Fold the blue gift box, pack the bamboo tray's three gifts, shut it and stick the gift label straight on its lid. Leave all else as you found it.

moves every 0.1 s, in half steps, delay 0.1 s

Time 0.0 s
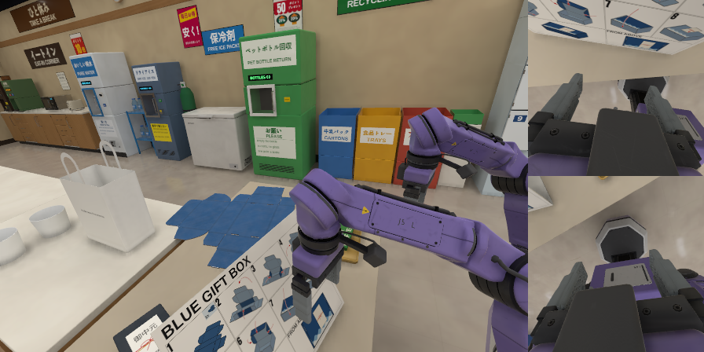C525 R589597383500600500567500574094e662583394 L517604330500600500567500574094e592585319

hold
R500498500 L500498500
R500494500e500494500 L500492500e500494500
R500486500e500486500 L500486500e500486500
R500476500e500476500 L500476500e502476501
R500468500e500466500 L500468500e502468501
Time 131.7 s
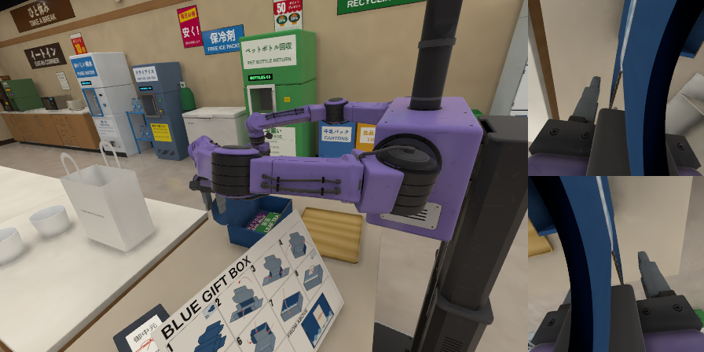C525 R487614505501600499411501545063e570552503 L449614429501600499589499455045e483546354

hold
R502498501500500500495 L500500500500500500495
L501500502
L501500502500500500495
R502500501500500500495
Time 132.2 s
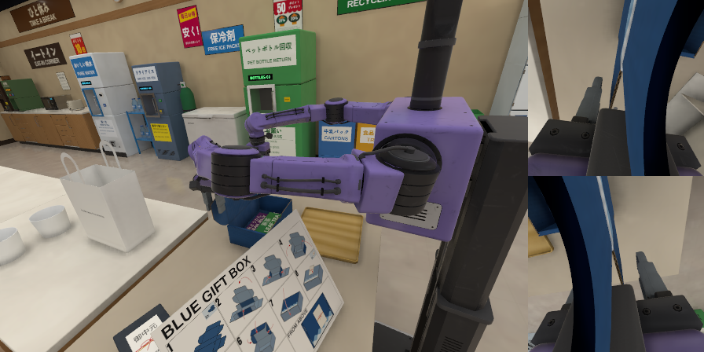C525 R487614505501600499411501545058e571552503 L449614429501600499589499455040e483546354

R500500500 L500500500500500500495
R500498500500500500495
R500494500 L500494500500500500495
R500490500500502500495 L500490500500498500500
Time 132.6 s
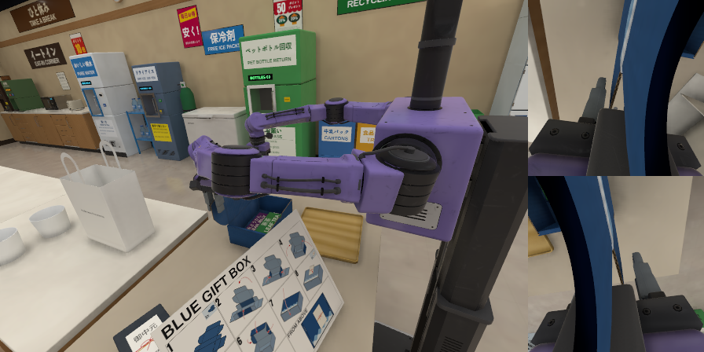C525 R487614505501600499411501545048e571552503 L449614429501600499589499455030e483546355

R502490499500516500500 L504488499499484502495
R507490496500536500495e507496504 L509490498499464502500e500492492
R511494489501566502500 L517494498501434502495
R514498479503590505495 L525498501505410505500
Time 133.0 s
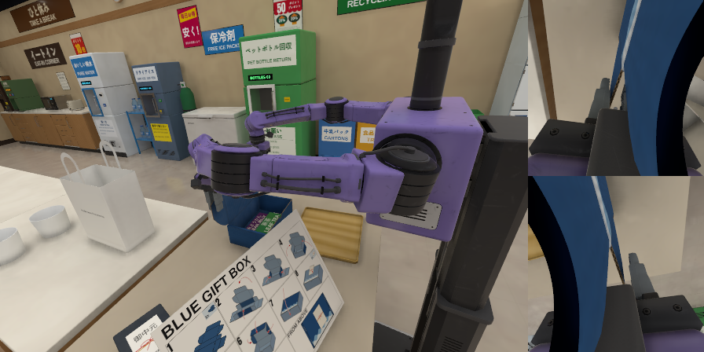C525 R488612505501600499414501552038e571551504 L449612429501600499592499462020e483544354

R512502472504608509500e520478518 L529502506506392508495
R508504463501618511495e521476514 L533504515508382508500e505466495
R504506457500622515500e518476511 L537506525512378510497e505470504
R497514449497624518495e512474508 L538510535516376509500e508472508
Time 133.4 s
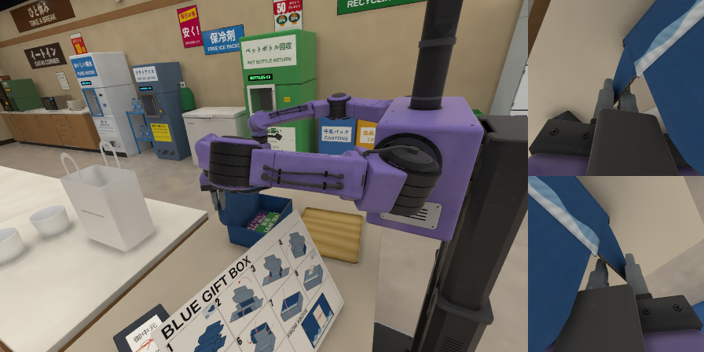C525 R489612502497600502453497588028e574548506 L453612430496600501599503514012e484540352

R494520446496622522500e511476505 L537516537520378510497e509468513
R491528442495614526495e509478505 L535522537524384511500e512464518
R493538444495596532500 L535530532527402516500e511466513
R500538454500576537495 L535540522529424523500e510468507
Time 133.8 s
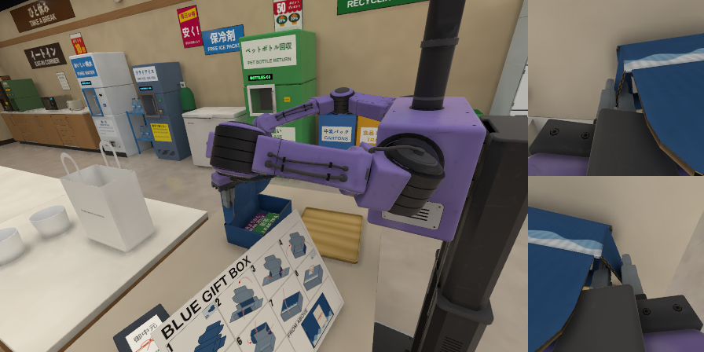C525 R490613494488599507518495598019e576544507 L460613435488599506568504573007e485534354

R515546467509548548500 L535556508532452536497e508474500
R525554476517524557495 L535566495532476548500e506482500
R526556480522508556500 L532572490530494550500
R519548483520500549497 L527564491527502545500
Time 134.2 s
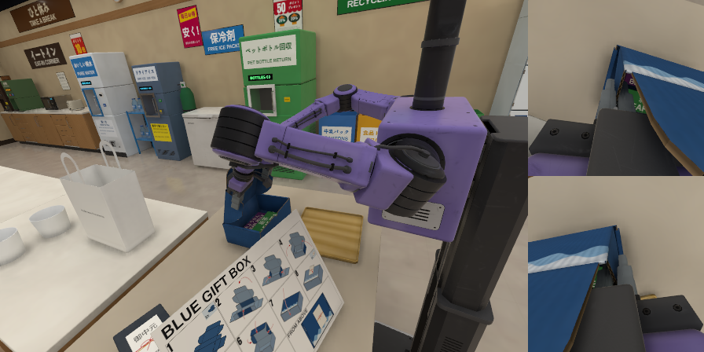C525 R492619488468593518550500586010e581542511 L466617436465593515539499592007e487529354

R510532486513498535500 L518548497519504528500
L509532498
hold
R496502499498500499497
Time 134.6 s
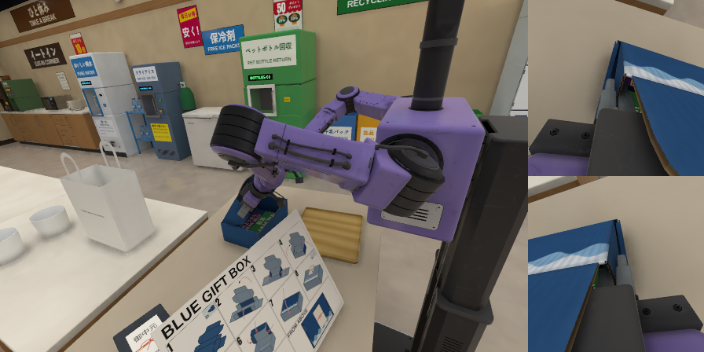C525 R495625486447580527550504587007e586545514 L469624435447580527540495592006e487529354

hold
hold
L497512503497500497540
L497512503497500497540
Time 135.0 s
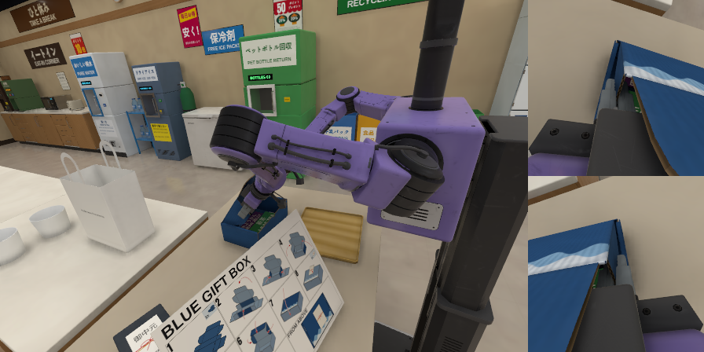C525 R495626486446580527550504586007e586545514 L470624435447580528540495592006e487529355

L495512503496500499540
L498502501498502499538
L500500500
hold
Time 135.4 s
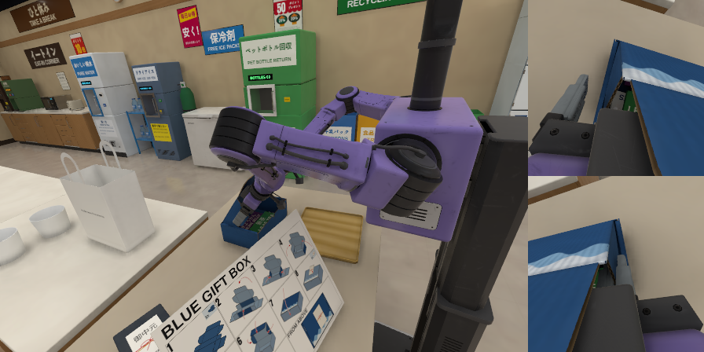C525 R495625486447581527550504586006e586545514 L469626435447581527540496592080e487530356

L502496499
L519476484499504498500
L536452466499508498500
L548428455
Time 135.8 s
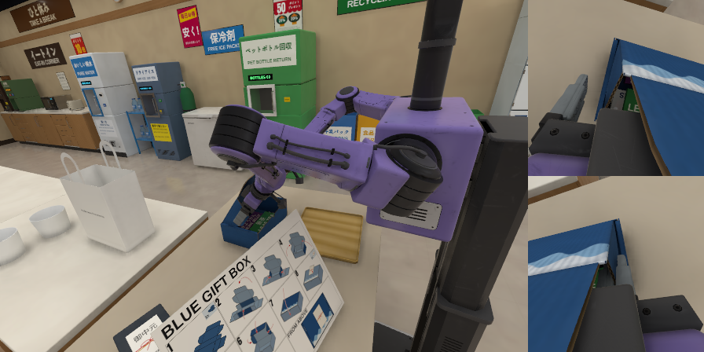C525 R495625486447581527550504586006e586544514 L471624434448581527541496591080e487529355

L545422448
L515438430e515466409
L478462413496504499500e512490383
R501506498501504502500 L447478415489526501500
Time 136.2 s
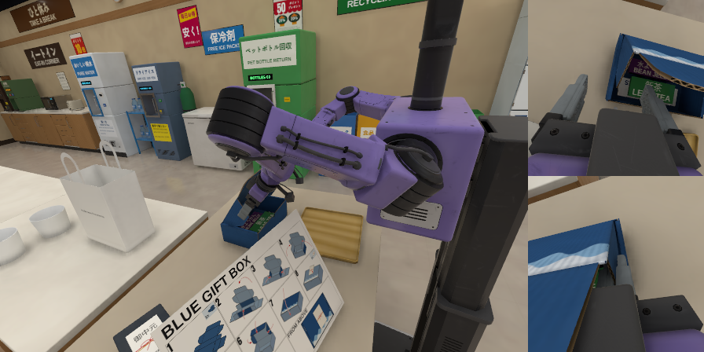C525 R495625486447581527550504587006e586544514 L476613425449581528544496590080e489521344

R504510495502508507500 L429482433481550503500
R506516493505508512500 L429482466473572507500
R507518496508506517500 L433482494469586508500
R507522498511502520500 L438482514466592509500e504502487
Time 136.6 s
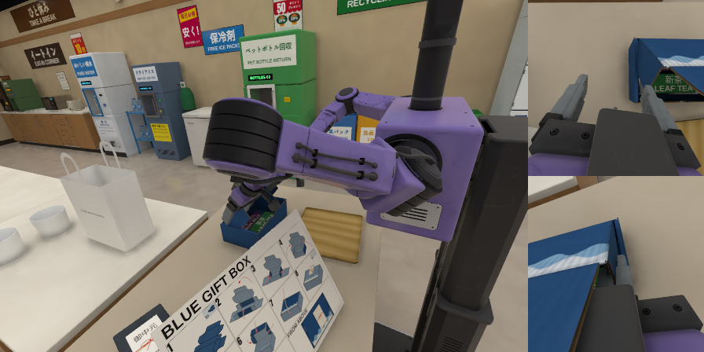C525 R496627485444577530553505585006e586545514 L466610415456584532566505575080e492522325

R507524498511502520500 L441480525466594509500e495508503
R504522499510502517500 L445482534466596509500e487512523
R504520499508500515500 L450486546466596509500e479518544
L461494572466594509500e472522577
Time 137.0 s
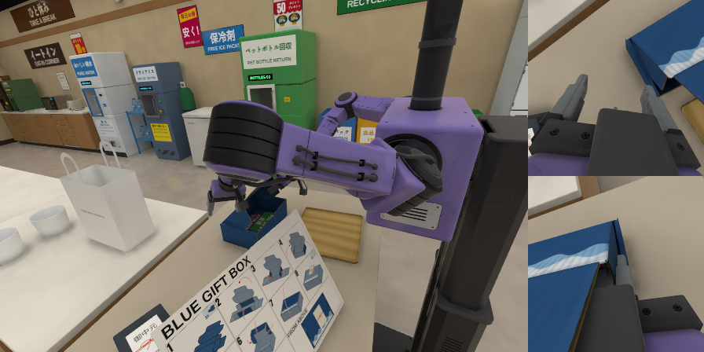C525 R497629484436568536553505585006e586550514 L457607419470589535593519531080e491523325

L476502601469588508500e470528608
L492510626473580507500e474532632
L505516640476570506500e482540647
L525524642480558505500
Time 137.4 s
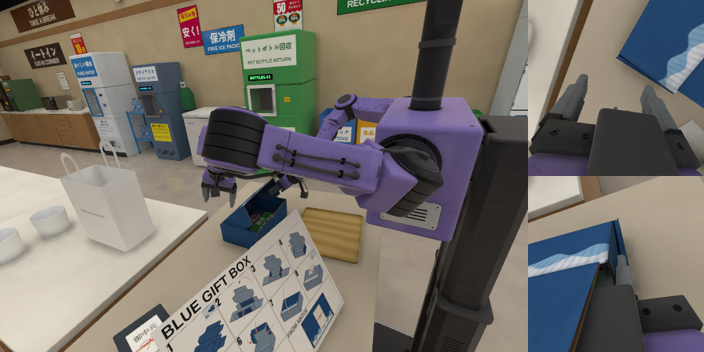C525 R497630484433565537552505585006e586552514 L452607434482594531595524481080e487527340

L546530635486544504500
L566534620491528504500
L577534602
L574530579e519514572
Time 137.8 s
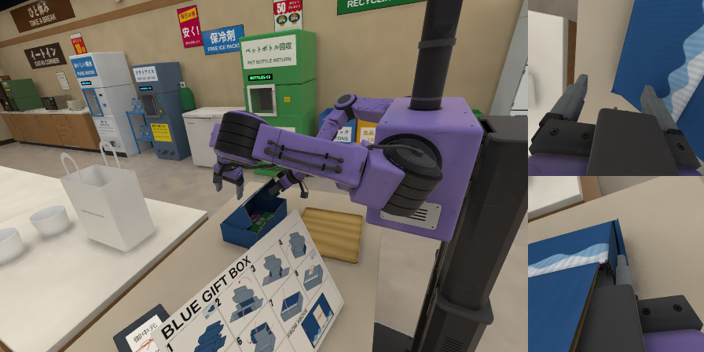C525 R497630484433565537552505585006e586552514 L459612455487596526587523458080e487532362

L559524558e515512550
L536516535502500501500e508508529
hold
L510506509
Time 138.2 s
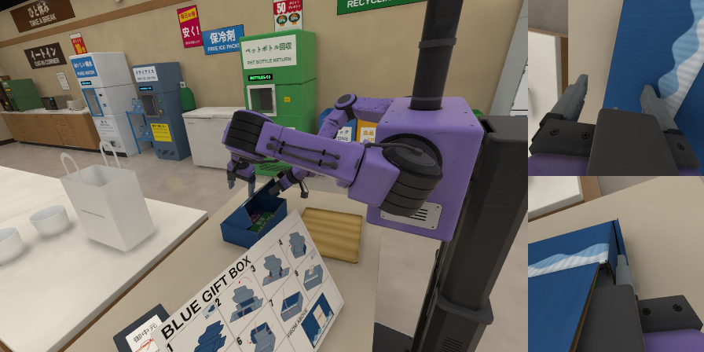C525 R497631484433565537552505585006e586552514 L468615464487596526587524456080e490534372

hold
hold
hold
R498502501499502498534 L503506503
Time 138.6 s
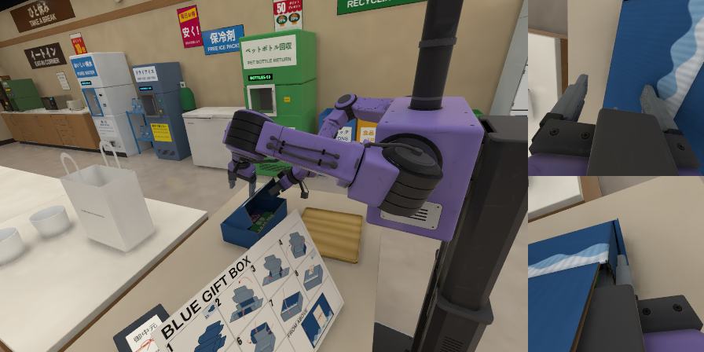C525 R497631484433565537552505585006e586552514 L469615464487596526586524456080e490534373

R502500499 L501506502
R524492488499500498500
R548478478 L499506502
R565464476
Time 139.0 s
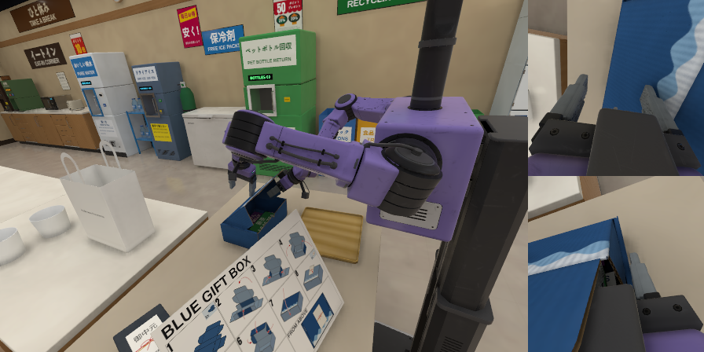C525 R499630483434565537552505585040e586552514 L469616465487596526587524456080e490534373

R568458486 L499504502502498501500
R564464522e573484529
R563476559501496496500
R560480577504480487500 L500506500
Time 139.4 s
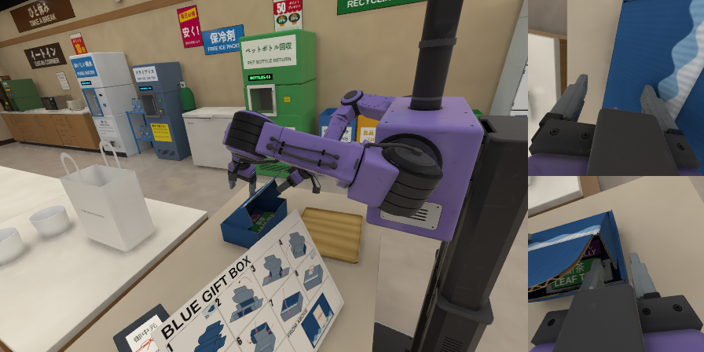C525 R510624482434566536552505585040e593549517 L469616465487596527587524457080e490535373

R557474572509460475500 L502512499
R549468549512442466500 L505522497
R539462525513434462500 L505530495
R531460509514428458500 L505540497
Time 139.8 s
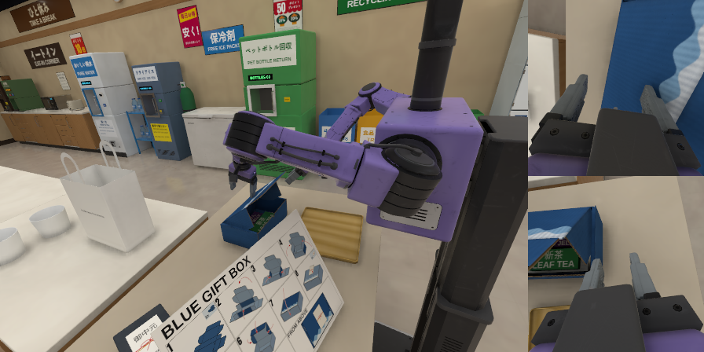C525 R519620493437573525533495594040e613544521 L469617465487596526587524457080e490535373

R526460503514426458500e543446489 L501548496
R521460498514426456500e520448489 L499554498
R519464493514426456500 L494554498
R516468481514424456500 L496550499
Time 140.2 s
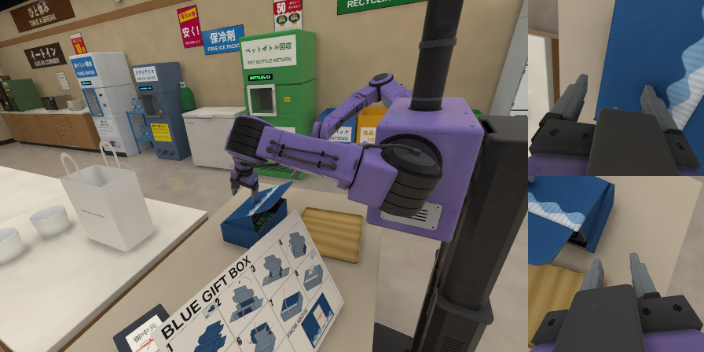C525 R523614493448585508491485598040e622535520 L470624464488596527587523457080e490537374

R509472469515424454500 L497546497
R496480447515424454500 L499538498
R485490427515424454500e388456471 L499532498499500502500
R474498408513424454500e368466461 L496522499
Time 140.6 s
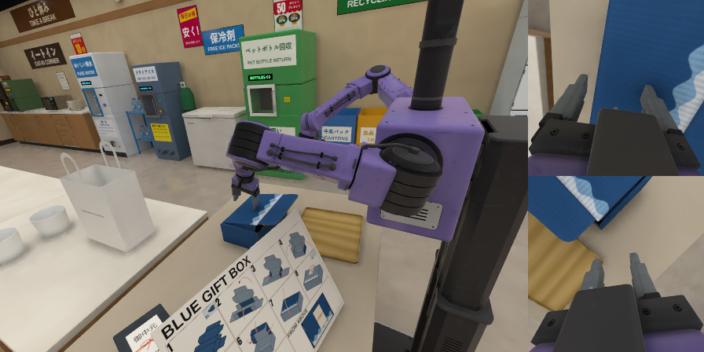C525 R524610488469595499449485585040e616527518 L470630464488596526587523457080e490541375

R467504395512426456500e355476447
R462512390511436461500e354486437
R458522389509448469500e362498430
R455538392505466481500e378512433
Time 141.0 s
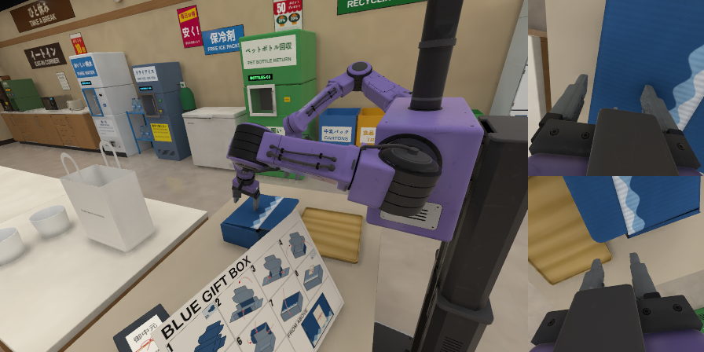C525 R519611472494600499418496557040e593522510 L470632464488596526587523457080e490542376

R453548400e395522438
R457550415e416526445
R465542432e438522456
R476528458e462516473
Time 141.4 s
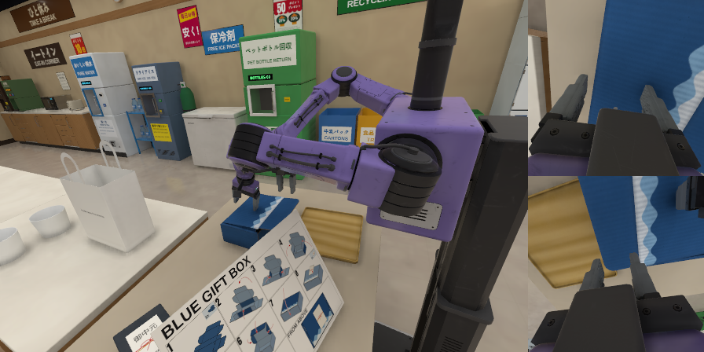C525 R512618457501600500412500548040e575524500 L470632464488596526587523457080e490542376

hold
hold
R498502499
R500500500500500500500
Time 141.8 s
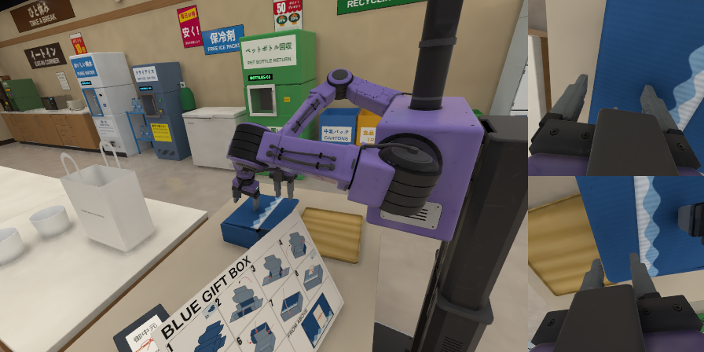C525 R510620453500600500412500548040e570526497 L470632464488596526587523457080e490542376

hold
hold
R498502501500500500460 L484484504
L469466514501500502500
L450454532508502508500e501504502
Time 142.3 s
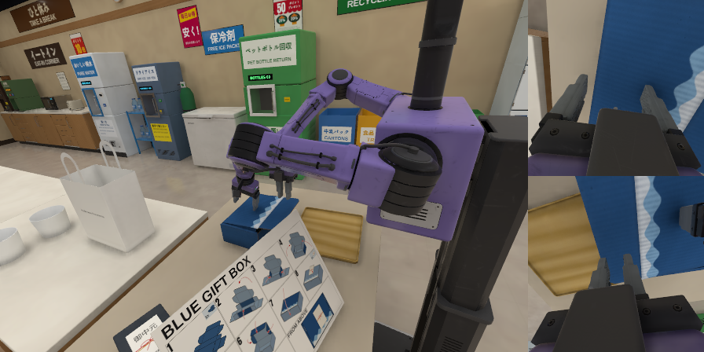C525 R510620453500600500412500548008e570526497 L470631465487596526587523457080e490542376

L439458549517506515500
L433474562525510522500
R502500501 L433490569530512525500
L435504571534512528500
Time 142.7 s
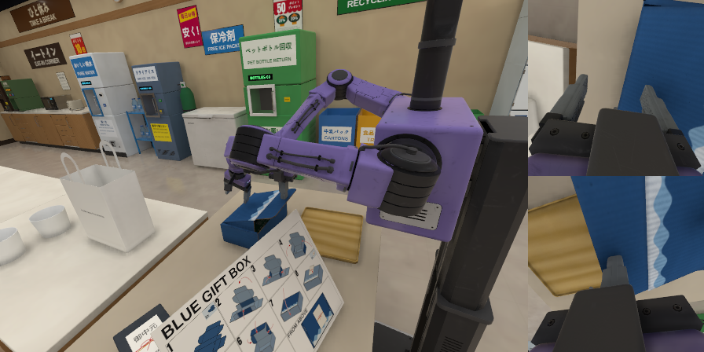C525 R510620453500600500412500548000e570527497 L460625472481592535584534457080e491543377

L439512570534512528500
L458532555530510525500
R501502498 L482550536523508521500e506540516
L509550511515506514500
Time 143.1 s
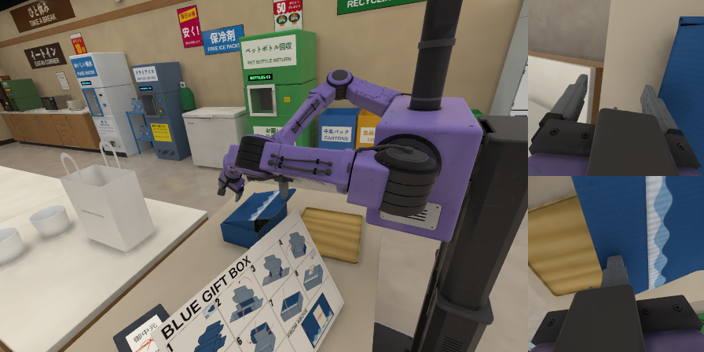C525 R510620453500600500412500548000e570527497 L451628483472581551575552459080e492549381

R502506499 L529536493
R507528496 L528520487
R515554492
R515570492
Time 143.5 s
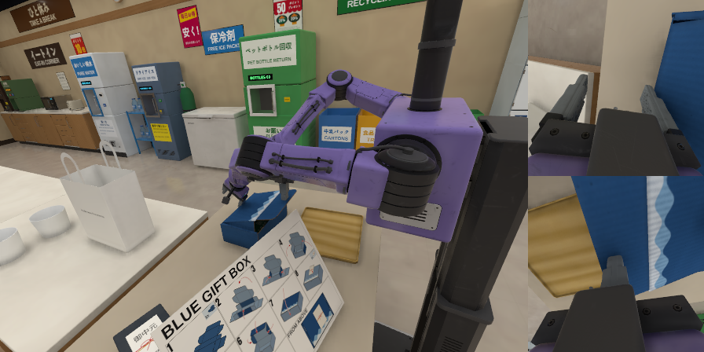C525 R511623453500600500412500548000e570527497 L454634482469577556572558460080e493550382

R512568493
R509560496
R507556496e486530498
R505558497504500507500e485528496 L502504499500500500500
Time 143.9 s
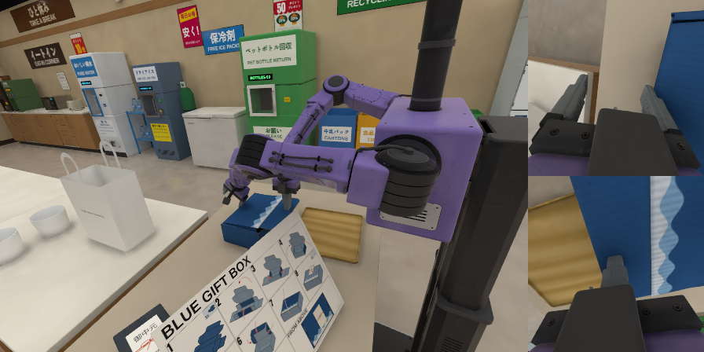C525 R512633451500600500412500548000e567531496 L455634482469577556572557461080e493549382

R502564499508500515500
R505562497511500520500
R510560494512500524500
R515560492514500525500
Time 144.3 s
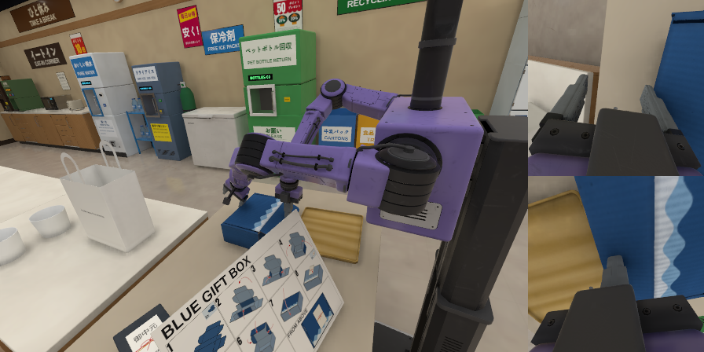C525 R512642451492600505413491548000e565535494 L455634482469577556572558461080e493549382

R514558494514500525500
R507556496513500522500e476522475
R502552499509500519500e480528482
R497548503
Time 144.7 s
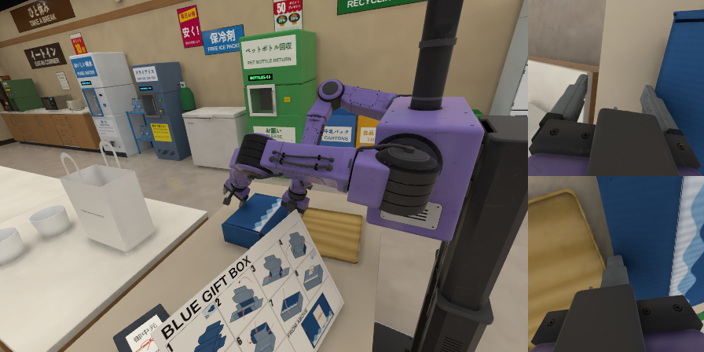C525 R514650450478597512415475547000e561535490 L455634482469577556572558461080e493549382

R490542507
R490532507
R490524507501500498500
R485508510
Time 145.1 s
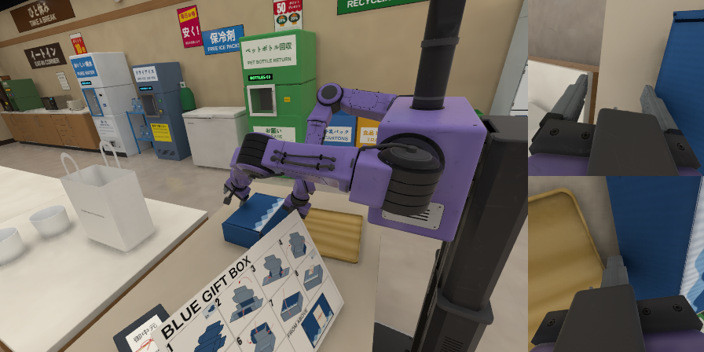C525 R514654450474595514416470546000e559538488 L456633482469577556572558461080e493549382

R478476513
R475448514
R473432515
R470428517499500498500e522462517
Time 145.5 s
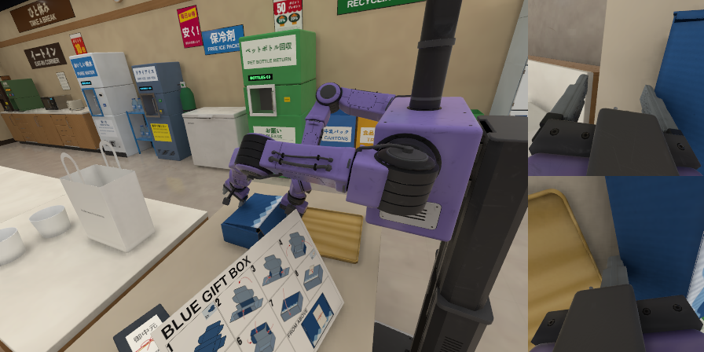C525 R511651452475596514416471546000e560537488 L455634482469577556572558461079e493549382

R470430517497500495500
R471436515496500493500
R475446514
R481462509497500497500
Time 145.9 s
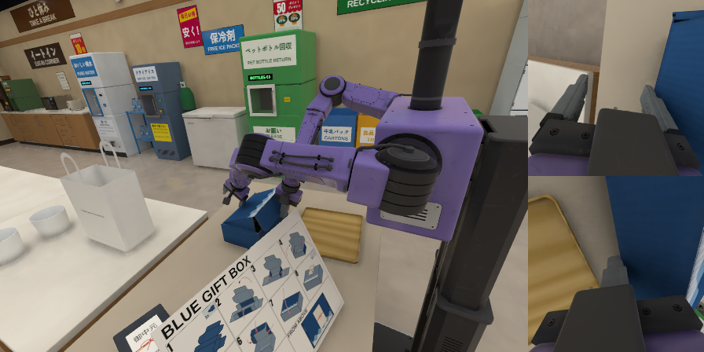C525 R507641454478597512415475546000e563531490 L455634482469577556572558461079e493549382

R488478507
hold
hold
hold
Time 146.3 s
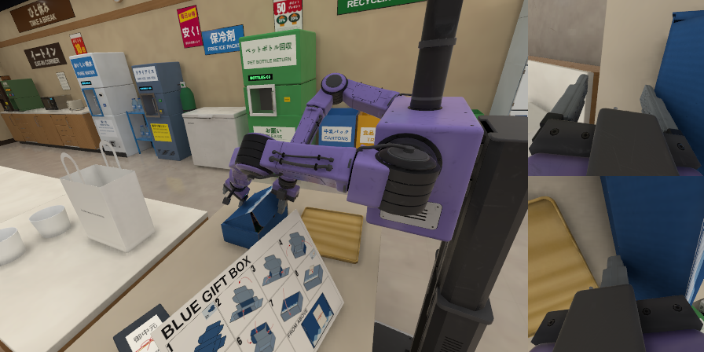C525 R506638455479597511415476546000e564529491 L455634482469577556572558461079e493549382

hold
R498498499502502501540
R499498496502502501540
R499498496500502500535
R499500498500500500500
